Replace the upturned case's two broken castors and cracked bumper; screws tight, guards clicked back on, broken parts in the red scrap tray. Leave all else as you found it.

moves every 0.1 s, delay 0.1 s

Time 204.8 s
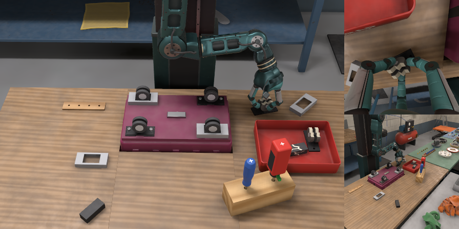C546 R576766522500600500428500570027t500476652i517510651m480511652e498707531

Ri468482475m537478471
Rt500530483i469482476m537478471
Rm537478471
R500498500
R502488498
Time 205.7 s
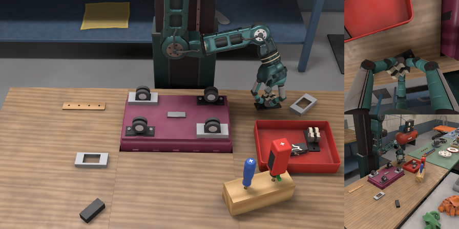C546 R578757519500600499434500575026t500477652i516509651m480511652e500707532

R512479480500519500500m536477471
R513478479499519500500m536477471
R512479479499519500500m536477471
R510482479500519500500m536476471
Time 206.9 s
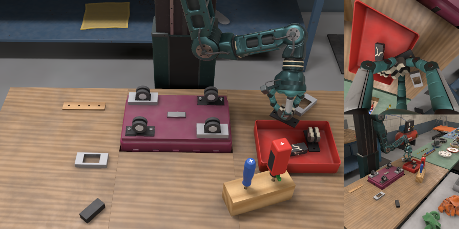C546 R585746492500600498513502599026t500477652i516509651m480511652e525705527

R489520478499519499500m536475470
R488521479499519499500t499530482m536475470
R488521480499518500500t499530482i470483478m536475470
R491521483499515500500t499530482m536475470
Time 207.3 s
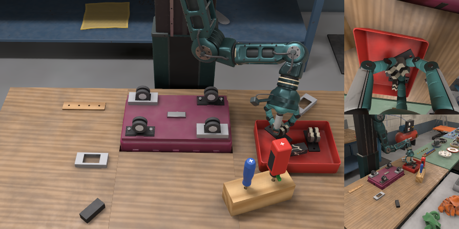C546 R580755483500600498540502592026t500477651i516509651m480511652e526705525

R494520487499511500500t499530483m536475470
R496518493t499530483m536475470
R497518498t499530483m535475472
R498516501501500501500t499530483m535475472
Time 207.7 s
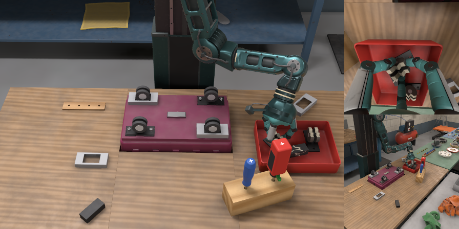C546 R578762478501600496552503586026t500477651i516509651m480511651e527704523

Rt499530483i472484479m535475472
R501503499t499530483i474485481m535475472
Rt499531482i475486482m535474470
Rt499524488i481489488m529480480
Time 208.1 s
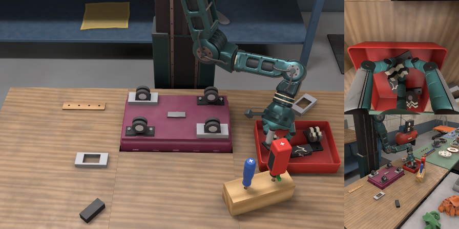C546 R578765478500600497552502586024t500477651i513508649m480511652e527704523

Rt500509497i493496497m511492495
R500500500500499500500t500499500i500500501m500500501
Rt500499500i501500500m499500500
R500500500500500500500t500499499i501501499m499500499
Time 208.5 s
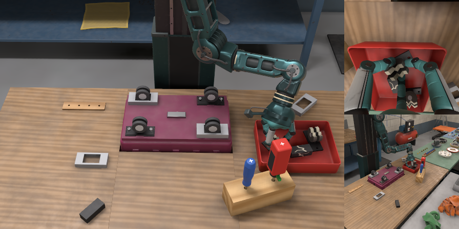C546 R578765478500600497551502586028t500475652i514508650m479512653e527704522

Rt500499499i502501499m499501499
R500497501t500495499i507504500m496502499
R500487500t500487500i515509502m489506500
R501476499t500483501i519511502m486508500
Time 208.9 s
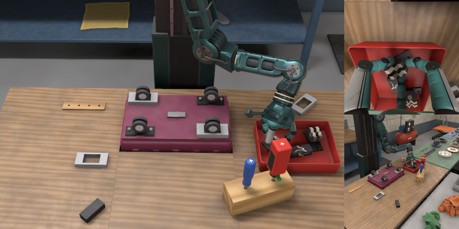C546 R578764478500600497551502586036t500471651i519511650m476514652e527704523

R509465493t500482501i520511502m484509500
R517459486t500483500i519511501m484509500
R524457481t500483500i518510500m484509500
R527458479t500483500i517510500m484509500
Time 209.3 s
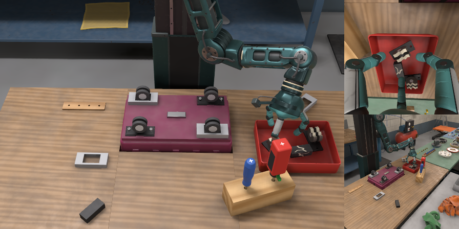C546 R582749475500600497551502586083t500448652i542524652m457525652e531703520

R527458478t500482500i516509500m484509500
R527457478t500482500i516509500m484509500
R527457478t500486501i516509500m484509500
R527458478t500488500i513508500m487507500
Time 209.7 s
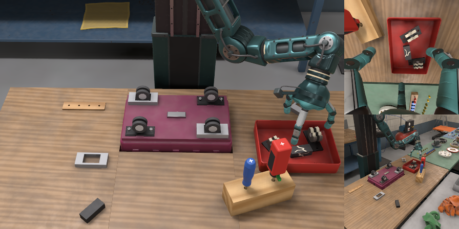C546 R594731465500600497551502586130t500425652i563536653m437536653e545695512

R526458477
R524458475501499500500
R512462468502496500500
R498469462504494500500
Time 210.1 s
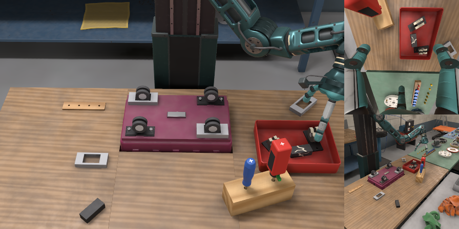C546 R605713455500600499550501586148t500416652i573542653m427542653e559683503

R480481458505491499500
R468491458506490499500
R460498460506489499500
R459499463506489499500
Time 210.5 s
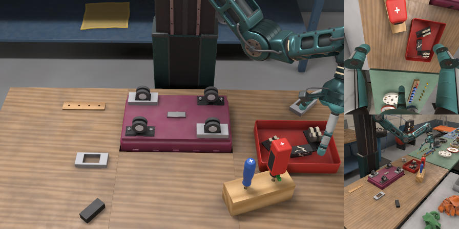C546 R595706438500600507539494592148t500415652i573542653m427542653e558676490

R457500466506489498500
R456500467505490497500
R454501469505490496500
R453502471506490495500
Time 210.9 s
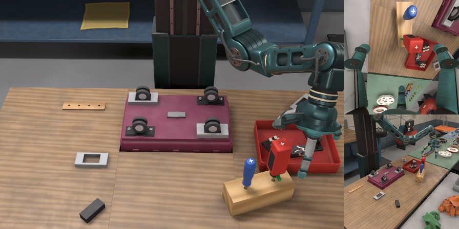C546 R577706423501599515523485596148t500415652i573542653m427542653e547676480

R454510473506490495500
R459521476505490495500
R471536483503493497500
R483546490
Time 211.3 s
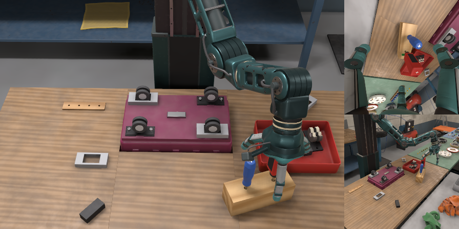C546 R559712413505597524507475597148t500415652i573542653m427542653e534677472

R493547496500500499500
R498540499
R500530500
R499521500
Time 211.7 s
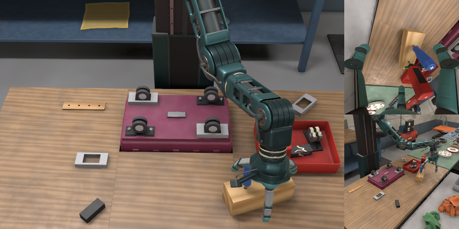C546 R556731411506597525506474596148t500415652i573542653m427542653e529680474

R499510500
hold
R500500500
hold
hold
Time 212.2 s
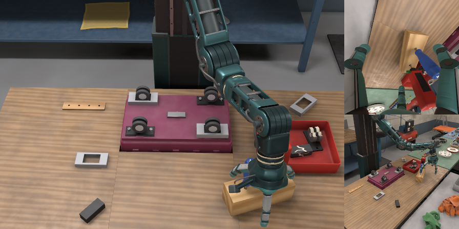C546 R556734411506597525506475597148t500415652i573542653m427542653e529681475

hold
hold
R499510502
R498521505
R496532508
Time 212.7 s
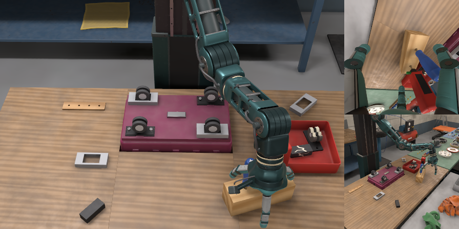C546 R555737411506597525506475597148t500415652i573542653m427542653e529682475

R495534509
R494526512
R495513513500500500500
R496504512
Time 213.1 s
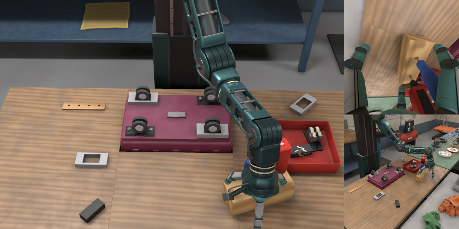C546 R553749416506597525506475597148t500415652i573542653m427542653e527686479

R497501510
R498501507
hold
hold
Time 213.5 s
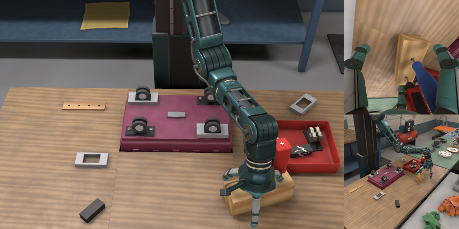C546 R552750419506597525507475597148t500415652i573542653m427542653e526690483

R502494494t500503500i497498500m503499500
R504486488499500501500t500509500i493496500m507496500
R503470490496502501500t500512500i490494500m510494500
R501456497495503502500t500510500i491495500m509495500
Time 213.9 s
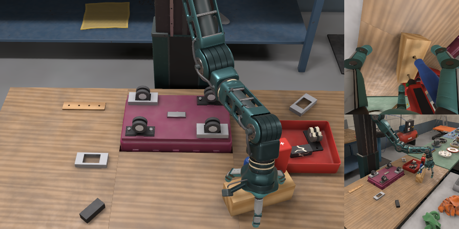C546 R553746416506597524507476597139t500422653i568539653m432539653e527688481

R500450501494504502500t500507500i491495500m509495500
R502448502494504502500t500505500i491495500m509495500
R506450508494505502500t500505500i491495500m509495500
R512455514493505503500t500506500i491495500m509495500
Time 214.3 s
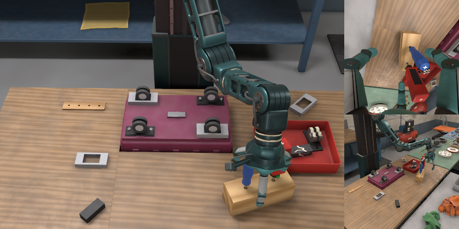C546 R554724416504599514514485598115t500432653i556532653m444532653e528688482

R520468524493505503500t500507500i491495500m509495500
R526479532494505503500t500508500i491495500m509495500
R527490533496504502500t500508500i496498500m503498500
R524497529497503502500t500508500i497498500m503498500
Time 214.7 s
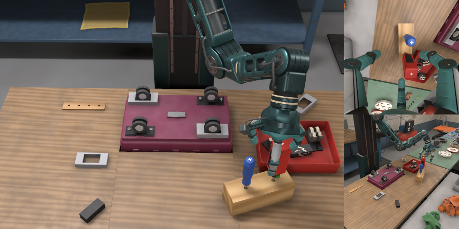C546 R563712426501600504521496598093t500441653i546526653m454526653e534689487

R517500521498502501500t500497500
R511500514498501501500t500505500i487493498m513493498
R506500506t500501500i499499500m501499500
R502500502t500504500i502501500m498501500
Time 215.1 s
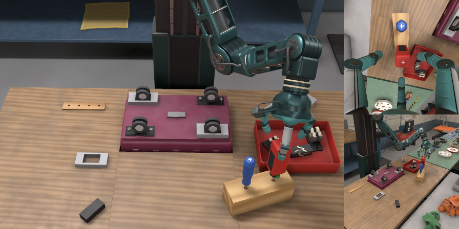C546 R569712435500600500524500597079t500446653i539522652m461522652e538691493

R500500500t500503499
Rt500503500
Rt500502500
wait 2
R501512500t500505500i496497500m504497500
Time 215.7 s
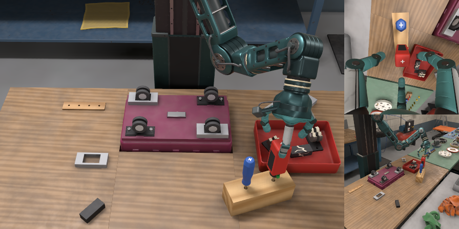C546 R569712435500600500524500597083t500450653i543525653m457525653e539691494

R502524500500501499500
R502535501t500505500
R501540500t500505500i496497500m504497500
R500542500500500500500t500505500i496497500m505497500
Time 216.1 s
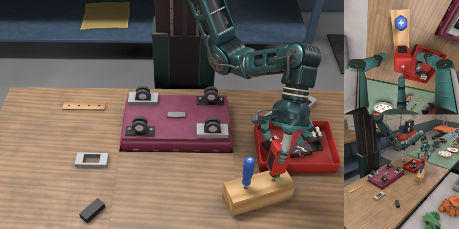C546 R570720435500600500525500597075t500454653i540523653m460523653e537694496

R500540500t500505500i496497500
R499532501t500505500i495497500m505497500
R500522500t500505500i495497500m505497500
R500511500t500506500i495497500m505497500
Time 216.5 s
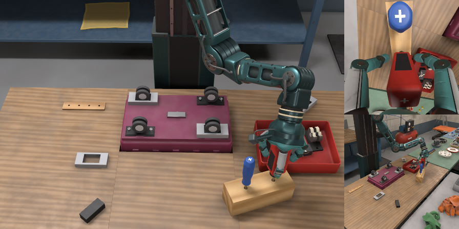C546 R570737435500600501525499597063t500461653i535520653m465520653e533697500

Rt500506500i495497500m505497500
R500500500t500506500i495497500m505497500
Rt500506500i495497500m505497500
Rt500501500i499500500m505497500
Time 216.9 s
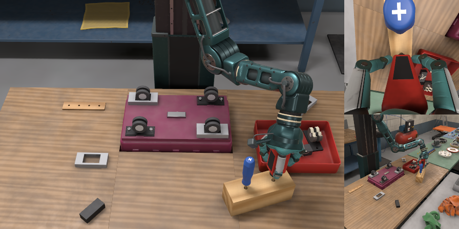C546 R570740435500600500525500597049t500468653i529517653m471517653e533697501

Rm505497500
Rm505497499
Rm505497499
Rm505497500
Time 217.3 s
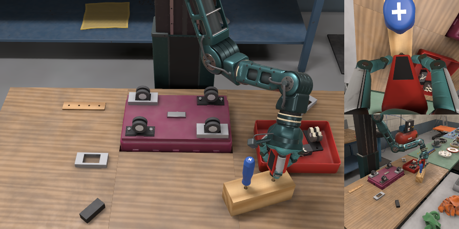C546 R570740435500600500525500597045t500468653i529517653m477513653e533697501

Rt500511496i487492495m511494495
Rt500530486i465479479m531482478
Rt500543473i451471458m545474456
Rt500546468i449470451m547473450
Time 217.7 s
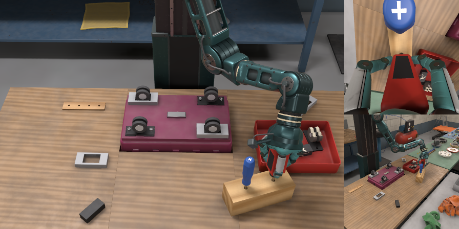C546 R570740435500600500525500597038t500471652i527516652m481511651e533697501

Rt500545469m545474452
Rm545474453
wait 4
R499496500
hold
hold
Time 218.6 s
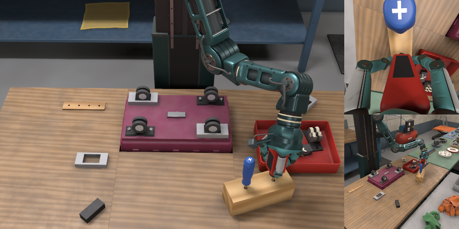C546 R570740435500600500525500597036t500472651i527515651m483510650e533697501

hold
R499486500
R499474500
R499463500
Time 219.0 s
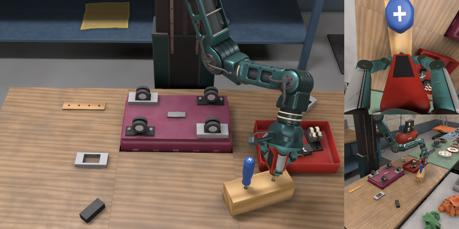C546 R570736435500600500525500597036t500472651i527515651m483510650e533697501

R498459501500499500500
R493461506500497500500
R485468512501494501500i450469452m544475454
R473482521501489502500i450469452
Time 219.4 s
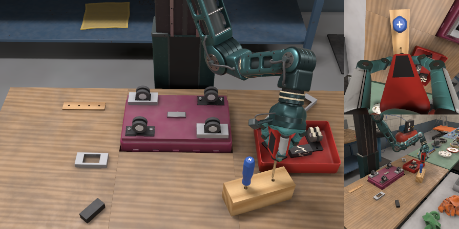C546 R568721436501600500522500598036t500472651i527515651m483510650e535695498

R466492527501486502500i450469452
R468498526501487501500i450469452
R477499519500490501500i450469452
R488499509500495501500i450469452
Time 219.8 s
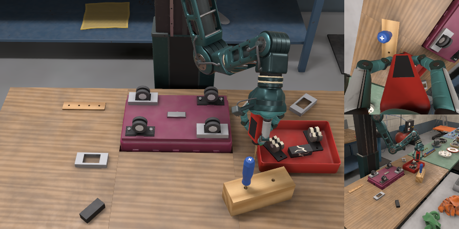C546 R555717446499600501504499600036t500472651i527515651m483510650e527700504

Ri450469451
Ri450469451
Ri450469451
Ri450469451
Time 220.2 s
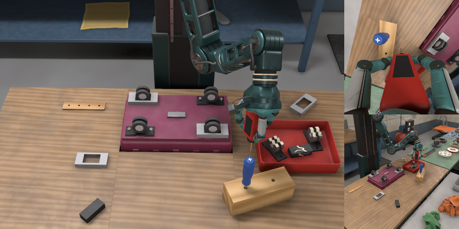C546 R554717447498600501501499600036t500472651i527515651m483510650e525701506

R499499501i450469451
R499500501i450469451m545475454
R500501501i450469451
R500501501i450469451
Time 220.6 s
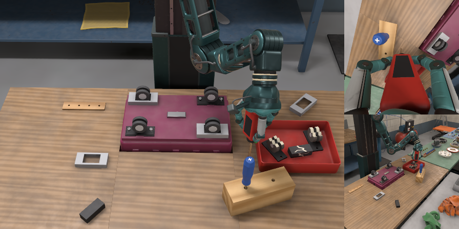C546 R553718448498600501502499600036t500472651i527515651m483510650e525701506

Ri450469451
Ri450469451
Ri450469451m544475455
Ri450468451 B498500499
Ri450468451 B491500497
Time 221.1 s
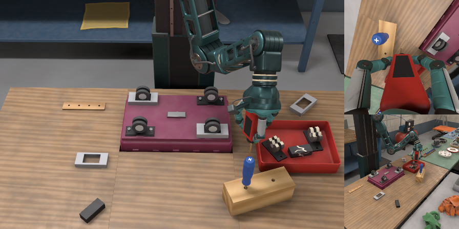C546 R553718448498600501502499600036t500472651i527515651m483510650e525701507

Ri450468451 B480500493
Ri450468450 B467500488
Ri450468450 B456501482
Ri450468450 B447501479
